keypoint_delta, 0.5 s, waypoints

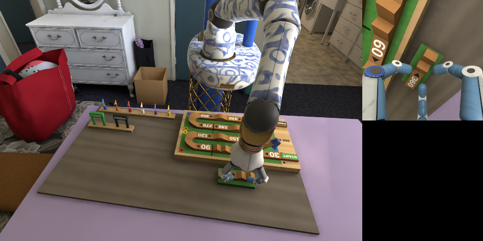R 179 552 398, 1 100 10, -14 10 -98, 46, tips 0 -31 133, 26 16 132, -27 15 133. Base. Camera 594, 0 65 76, 100 0 0

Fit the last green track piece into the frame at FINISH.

R501518501498501486501498507t500507500i493496500m508496500 B500500500
